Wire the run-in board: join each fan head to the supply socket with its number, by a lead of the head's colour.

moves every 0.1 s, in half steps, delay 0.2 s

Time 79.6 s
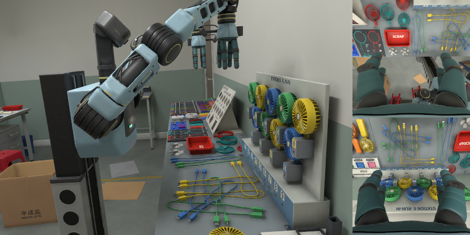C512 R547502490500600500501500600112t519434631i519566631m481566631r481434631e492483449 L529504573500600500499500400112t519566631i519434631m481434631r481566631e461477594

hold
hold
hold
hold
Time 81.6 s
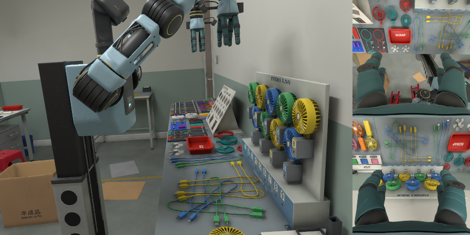C512 R548483491500600500500500600112t519434631i519566631m481566631r481434631e495464449 L528485574500600500500500400112t519566631i519434631m481434631r481566631e460458594

E494501
E474506
E445512
E421517
E417518
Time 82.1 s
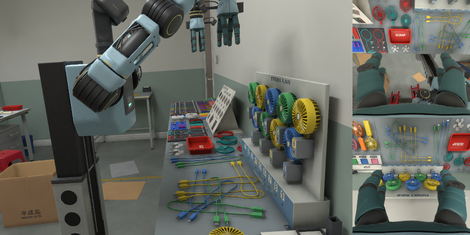C512 R548483491500600500500500600112t519434631i519566631m481566631r481434631e494464449 L528485574500600500500500400112t519566631i519434631m481434631r481566631e460458594

E437514
L496498498
hold
hold
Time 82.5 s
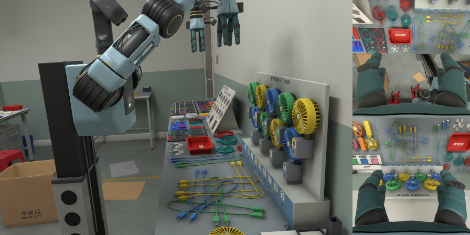C512 R548483491500600500500500600112t519434631i519566631m481566631r481434631e494464449 L528485574500600500500500400112t519566631i519434631m481434631r481566631e460458594

hold
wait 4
L500502494494498496500
L504506490486494492500e490506512
L508512484474490486500e480512520
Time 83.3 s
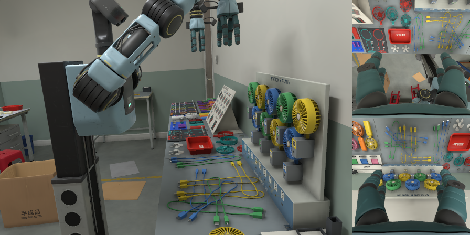C512 R548483491500600500500500600112t519434631i519566631m481566631r481434631e494464449 L528485574500600500500500400112t519566631i519434631m481434631r481566631e460458594

L514514478460484480500e470518528
L518514470446478476500e462526536
L524508460430470472500e456536546
L530498448414464470500e450548552
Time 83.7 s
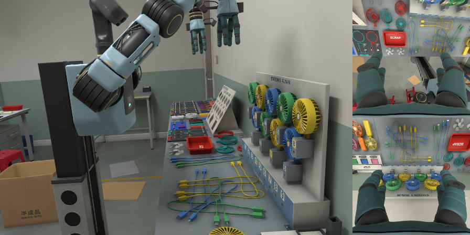C512 R548483491500600500500500600112t519434631i519566631m481566631r481434631e494464449 L530486572506599489504489401112t519566631i519434631m481434631r481566631e457460596

L536484440398456472500e448560558
L540466434382450476500e450574562
L544444438366444484500e454586564
L546428446352440495500e462600562
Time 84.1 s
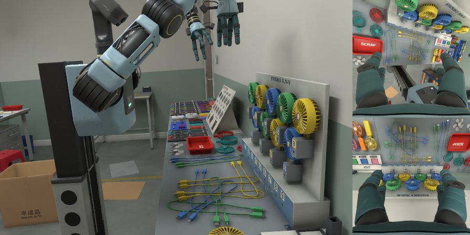C512 R548483491500600500500500600112t519434631i519566631m481566631r481434631e494465449 L535487564525585453516449416112t519566631i519434631m481434631r481566631e450466604

L550418460340440511500e474612560
L552422476330440529500e490622554
L556442488326446551500e508626546
L560480490326452573500
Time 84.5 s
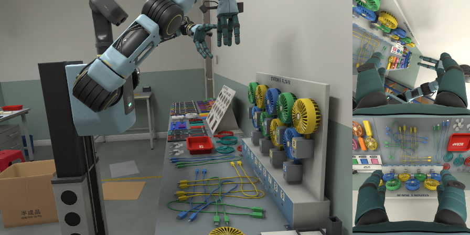C512 R547483491500600500500500600112t519434631i519566631m481566631r481434631e495464449 L543477555550533420529406479112t519566631i519434631m481434631r481566631e443480613

L562532478336460595500
L562602462354464615500
L556686448383462636500
Re502500504 L528774440419460656500e562574500
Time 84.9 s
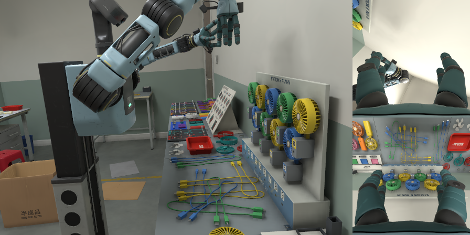C512 R548483491500600500500500600112t519434631i519566631m481566631r481434631e495465449 L553469554571480433547443567112t519566631i519434631m481434631r481566631e445498619

L474846434457464676500e554556498
L398876434495478684500e544536496
L328854461533498676500e530524496
L312776513563522644500e510508500
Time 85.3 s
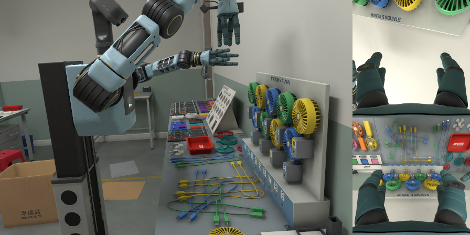C512 R548483491500600500500500600112t519434631i519566631m481566631r481434631e494464449 L561504547589511456540526588112t519566631i519434631m481434631r481566631e454511620

L346674569572540598500
L402586602566550556500
L448530614554552528500
L474502610544550512500e462480506
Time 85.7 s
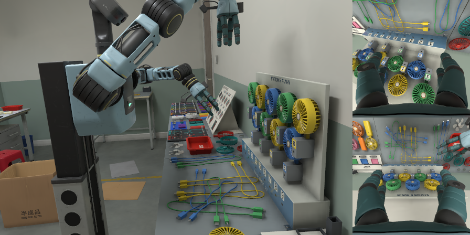C512 R547483491500600500500500600112t519434631i519566631m481566631r481434631e494464449 L536553546550579466518529594112t519566631i519434631m481434631r481566631e456513620

L484490600534546504500e462484504
L486486586526540502500e466490502
L488486570520532502500
L488488554516524502500
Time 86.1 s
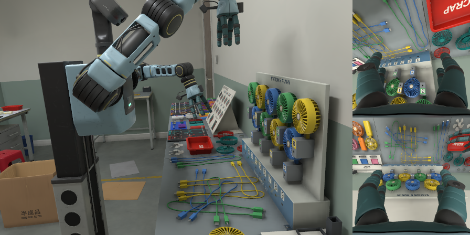C512 R548483491500600500500500600112t519434631i519566631m481566631r481434631e494465449 L529558563532592477540509591112t519566631i519434631m481434631r481566631e449508621

L490490536510518500500
L494492522
L496494510504506500500
hold
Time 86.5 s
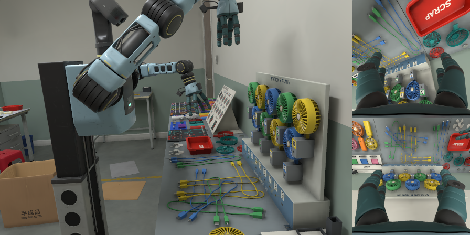C512 R548483491500600500500500600112t519434631i519566631m481566631r481434631e494464449 L527556573528594481554501584112t519566631i519434631m481434631r481566631e445507620

L498498500
hold
hold
hold
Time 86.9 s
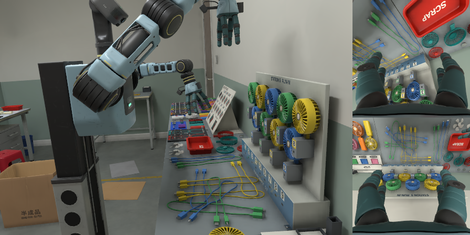C512 R548483491500600500500500600112t519434631i519566631m481566631r481434631e494464449 L527556575527594481556500583112t519566631i519434631m481434631r481566631e444507620

hold
L496498496
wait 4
R500506492502498502500
R506520482502492504500
R514538468504486510500
R522560454508478514500
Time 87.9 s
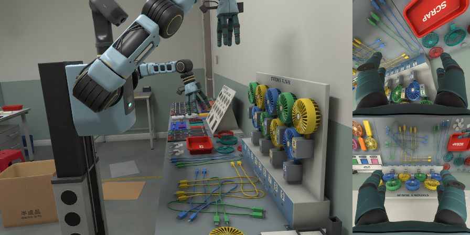C512 R548483491500600500500500600112t519434631i519566631m481566631r481434631e495465449 L526556574527594481556500583112t519566631i519434631m481434631r481566631e444507620

R528582440512470516500e544538418 L498498496
R528600426518460518500e550554394
R524614414522454516500e548570374
R514626404526448510500e539586356
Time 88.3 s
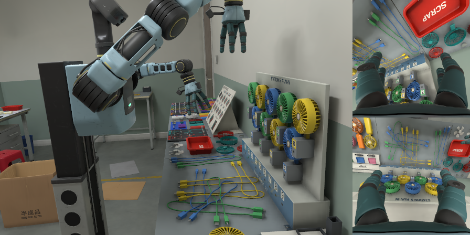C512 R551491486493600503490496599112t519434631i519566631m481566631r481434631e499467441 L526556574527594481556500583112t519566631i519434631m481434631r481566631e444507620

R504632396530446504500e525602344
R490634388534446494500e505616332
R480632380536452486500e477624328
R472628372534462478500e447626330
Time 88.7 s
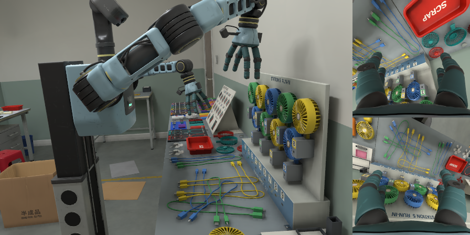C512 R554510472484598512465483592112t519434631i519566631m481566631r481434631e505479420 L527556574527594481556500583112t519566631i519434631m481434631r481566631e444507620

R466622366530476472500e417622338
R457614362524492468500e389608350
R449606360516504466500e368592366
R441594362508512466500e350572387 Le504498500
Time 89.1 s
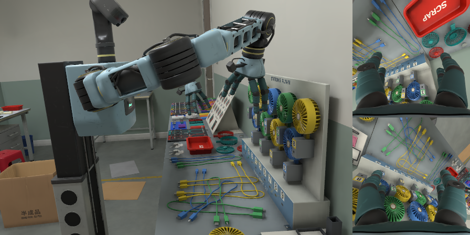C512 R552530454489595528443471577112t519434631i519566631m481566631r481434631e500498393 L527556574527594481556500583112t519566631i519434631m481434631r481566631e444507620

R434582370500516468500e342546411
R428566382492514472500e344522431
R426554396486512474500
R426540412482508478500
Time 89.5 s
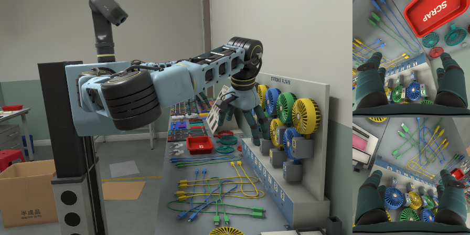C512 R544546433508593535441476577112t519434631i519566631m481566631r481434631e478511373 L526556574527594481556500583112t519566631i519434631m481434631r481566631e444506620

R432530430482506482500e382482480
R440522446482504486500e404474490 Le502492498
R452516460484502490500e426472498
R464510472488500492500
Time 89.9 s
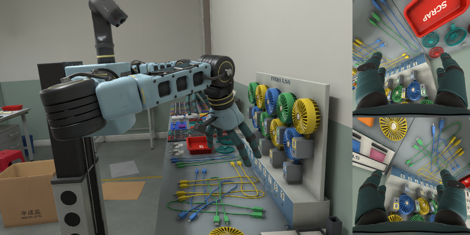C512 R534553418522594527443490582112t519434631i519566631m481566631r481434631e455511366 L526555574527594481556500583112t519566631i519434631m481434631r481566631e444507620

R478506484492500496500
hold
hold
hold
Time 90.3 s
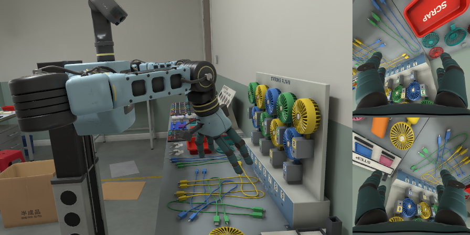C512 R528556412527594520443499582112t519434631i519566631m481566631r481434631e445507365 L526556574527594482556500583112t519566631i519434631m481434631r481566631e444506620

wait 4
R496498500
hold
hold
hold
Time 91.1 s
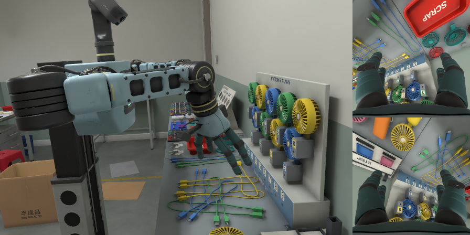C512 R527556412527594519443500582112t519434631i519566631m481566631r481434631e445507365 L526556574527594482556500583112t519566631i519434631m481434631r481566631e444506620

hold
L500504496500498500500t500488500i500512500m500512500r500488500
L504508490502496502500
L510518480504490506500t500489500i500511500m500511500r500489500
L516528470506486510500t500489499i500510499m500510499r500490499
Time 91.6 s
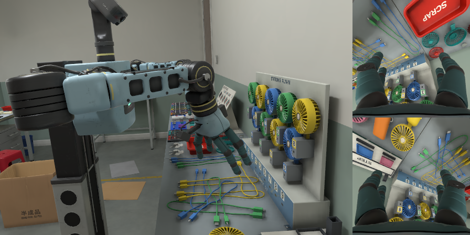C512 R527556412527594519443500582112t519434631i519566631m481566631r481434631e445507365 L527556574527594482556500583105t519560632i519439632m481439632r481561632e444506620

L522536464508484514500t500489500i500511500m500511500r500489500
L524540458508482514500t500489500i500511500m500511500r500489500
L524542456508480516500t500488500i500512500m500512500r500488500
L524542456508480516500t500488500i500511500m500511500r500489500
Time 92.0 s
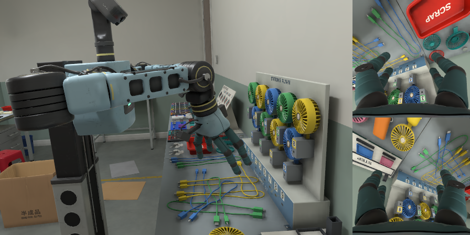C512 R527556412527594519443500582112t519434631i519566631m481566631r481434631e445507365 L529560570523596486550500587078t519546631i519452631m481452631r481548631e452510620

L524542456508480516500t500488500i500511500m500511500r500489500
L524542456508480516500t500488500i500512500m500512500r500488500
L524542456508480516500t500488500i500512500m500512500r500488500
L526542456508480516500t500488500i500512500m500512500r500488500
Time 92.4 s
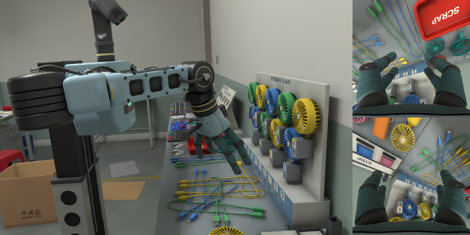C512 R527556412527594519443500582112t519434631i519566631m481566631r481434631e445507365 L533567563515599493540501592051t519532631i519465631m481465631r481536631e465516618

L526542456506480516500t500494500i500513500m500513500r500487500
L526542456506480516500t500495500i500506500m500506500r500494500
L524542458506480516500i500506500m500506500r500494500
L524542458506480516500t500494499i500507498m500507498r500493498
